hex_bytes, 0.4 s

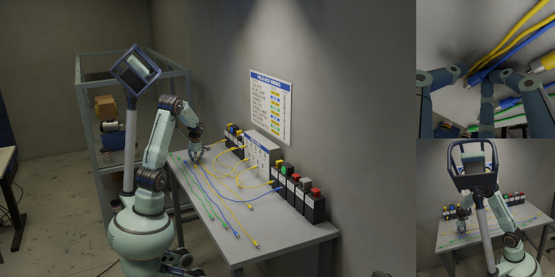R -144 920 1988, -9 97 24, -83 7 -56, 22, tips 0 -33 146, 10 9 146, -8 7 149. Base. Camera 937, -3 37 93, 100 7 0

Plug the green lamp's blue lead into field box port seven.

7DB8118117E77FD79AE058008008007286E17C57F17E37E2800800800
